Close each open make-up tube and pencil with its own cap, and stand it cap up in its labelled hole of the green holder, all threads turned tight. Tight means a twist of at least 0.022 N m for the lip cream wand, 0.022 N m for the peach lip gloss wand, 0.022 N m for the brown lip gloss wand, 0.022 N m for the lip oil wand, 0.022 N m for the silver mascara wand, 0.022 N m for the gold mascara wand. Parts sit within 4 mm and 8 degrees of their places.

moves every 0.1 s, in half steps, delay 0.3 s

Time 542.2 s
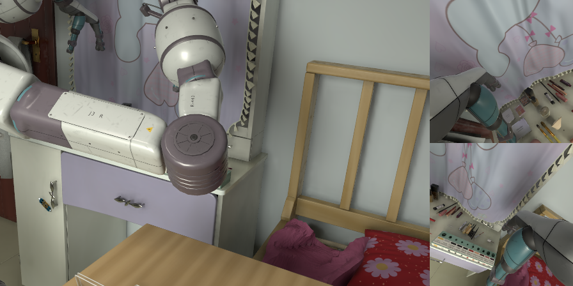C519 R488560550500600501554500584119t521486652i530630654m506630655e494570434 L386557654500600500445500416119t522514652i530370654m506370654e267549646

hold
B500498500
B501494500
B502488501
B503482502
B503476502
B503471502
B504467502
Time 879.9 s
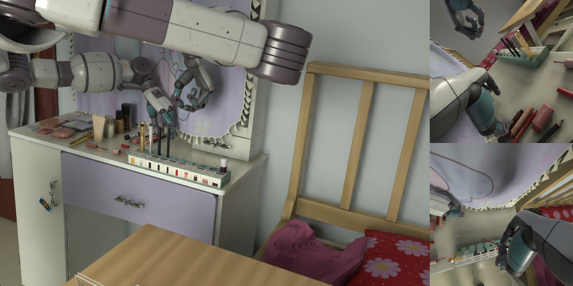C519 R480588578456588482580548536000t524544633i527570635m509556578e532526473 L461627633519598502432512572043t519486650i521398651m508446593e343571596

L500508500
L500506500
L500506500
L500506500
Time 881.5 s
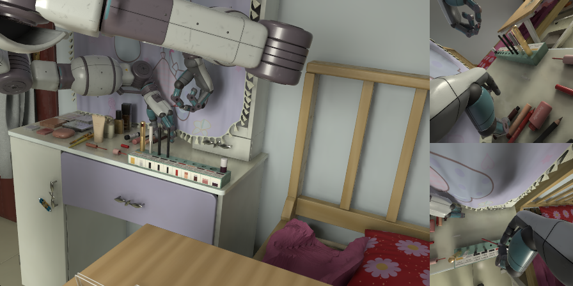C519 R481588578456588482580548536000t524544633i527570635m509556578e532526473 L461631633519598502432512572042t519484649i521398651m508446593e344572595

L501502493t501501500
L501502488t501502500
L503502483
L505502478t500501500
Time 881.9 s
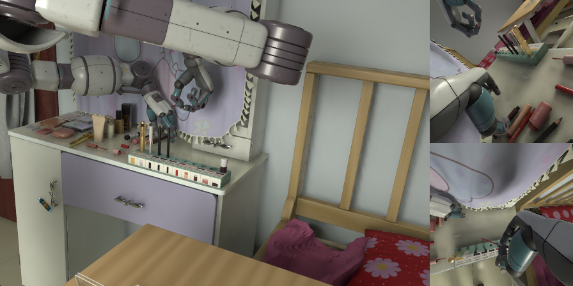C519 R480588578456588482580548536000t524544633i527570635m509556578e532526473 L461631633519598502432512572042t519485650i521398651m508446593e344572595

L506502473
L505502472
L507500471t499498499
L508502473
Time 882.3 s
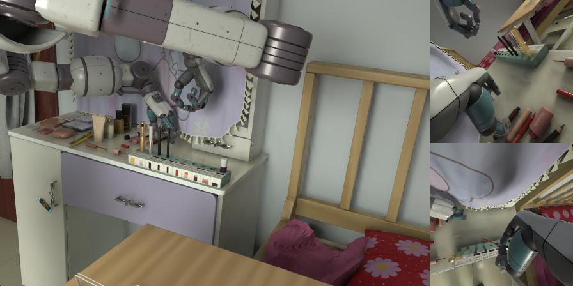C519 R480588578456588482580548536000t524544633i527570635m509556578e532526473 L462631630519598502432512572044t520486650i521398651m508446593e343573594

L508500473t499496498
L508500473t501500500
L508498473t502501501
L506500473t500502502
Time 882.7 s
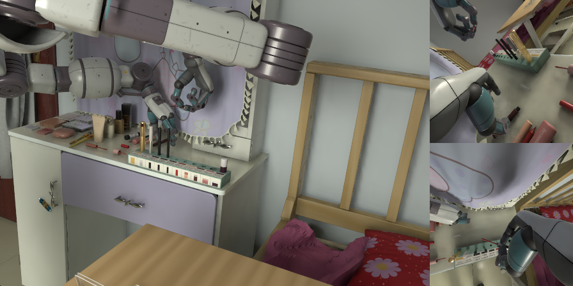C519 R480588578456588482580548536000t524544633i527570635m509556578e532526473 L463631624519598502432512572043t519485649i521398651m508446593e341574593

L505500472
L506502473
L507502475
L504502481t500501500
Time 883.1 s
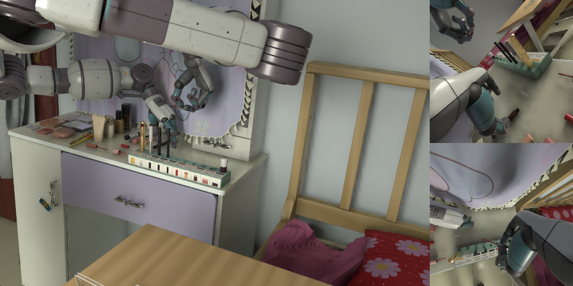C519 R481588578456588482580548536000t524544633i527570635m509556578e532526473 L465631619519598502432512572043t520485649i521398651m508446593e340576592

L504502485
Lt500501499
L502502495t500499499
Lt500498499
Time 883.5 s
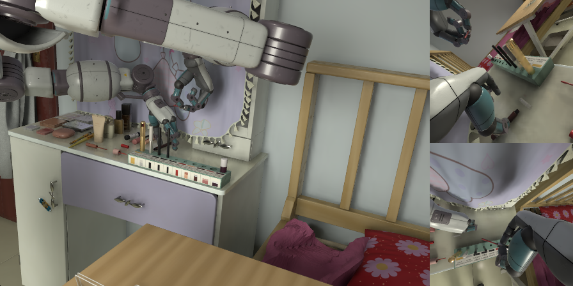C519 R480588578456588482580548536000t524544633i527570635m509556578e532526473 L466631614519598502432512572043t518485650i521398651m508446593e339577591

L499500498t500496499
L500494500t500495498
L500492500t500496499
L501490502t501501501
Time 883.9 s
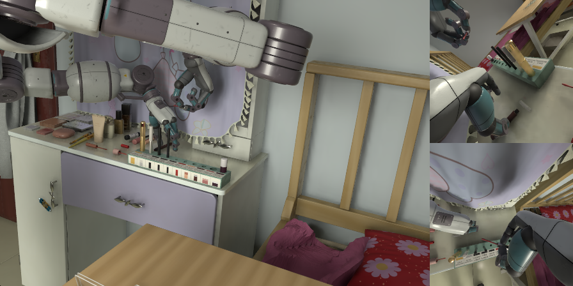C519 R480588578456588482580548536000t524544633i527570635m509556578e532526473 L466631613519598502432512572043t518485649i521398651m508446593e339578591

Lt503503502
L500496500
Lt502503501
Lt501503501
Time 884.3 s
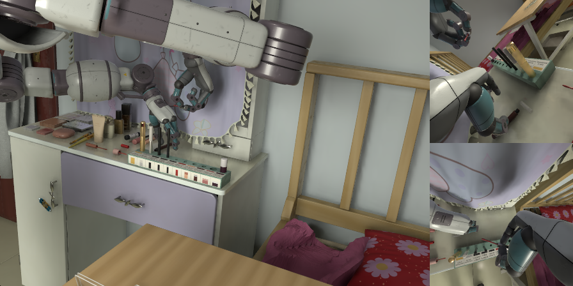C519 R481588578456588482580548536000t524544633i527570635m509556578e532526473 L466630613519598502432512572038t518481648i521398651m508446593e339577591

hold
Lt499501500
L499500503t501497495i501504494
L500500504499498503500t503492486i502507488
L497500508498492505500t503489484i503509485
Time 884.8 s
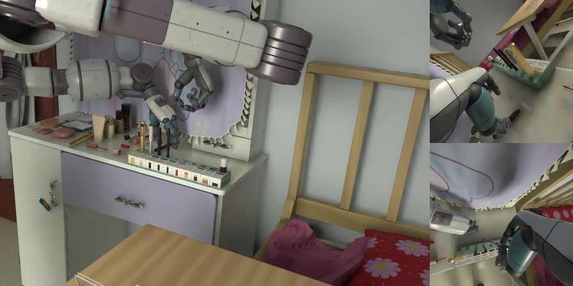C519 R481588578456588482580548536000t524544633i527570635m509556578e532526473 L466629613519598502432512572044t521486650i521398651m508446593e339577592

L497500512497488508500t502489488i503509489
L494502516498486510500t501489495i502509495
L495500518498484510500t500491499i501510499
L496502519497484512500t500494500
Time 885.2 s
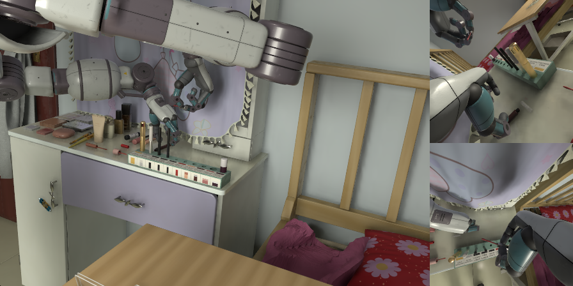C519 R481588578456588482580548536000t524544633i527570635m509556578e532526473 L466629614517599501429511570030t523477636i524407638m508446593e339577592

L496502519497484512500
L496502519499484512500t501500500i500504500
L495502518499482512500t500500499
L495502518498484510500t500498500i500502500
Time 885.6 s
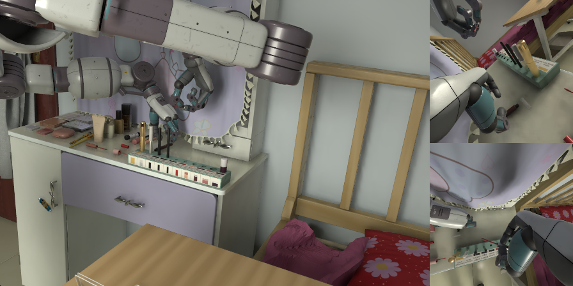C519 R480588578456588482580548536000t524544633i527570635m509556578e532526473 L464630617509600501422507562014t524467634i526418635m508446593e339575593

L497504512500488509500t500498500
L498508510501492506500t500498499i500503499m500500499
L500508504t500499500i500501500m501500500
L498508501i500501500m501500500
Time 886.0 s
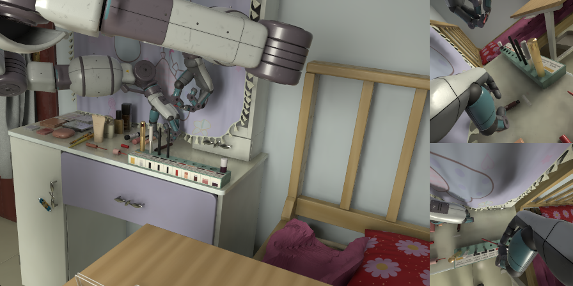C519 R480588578456588482580548536000t524544633i527570635m509556578e532526473 L463630621501600500415501553012t524465633i526421635m508446593e340573594

L499508498t500496499i500503499m500500498
L500508500t500499500i500499500m499500500
hold
hold
